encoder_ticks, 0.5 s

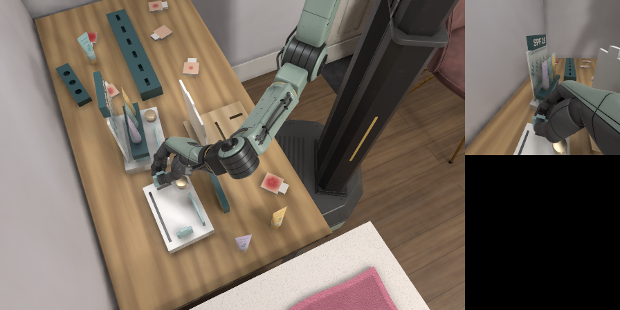R joints -66 13 86 -50 -93 134, 466 408 91, 52 33 -79, 51 -86 -2, 3, tips 20 45 148, 31 67 150, 8 68 149, -13 51 67. Torso joints 717. Base. Camera 249 795 934, 5 -48 -88, -100 -10 0
1295,2197,3031,1478,992,3568,3,20,45,148,31,67,150,8,68,149,-13,51,67,717,0,0,2048

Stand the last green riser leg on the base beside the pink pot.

1295,2195,3008,1482,1008,3585,0,22,55,145,30,61,148,8,64,148,-13,51,67,717,0,0,2048
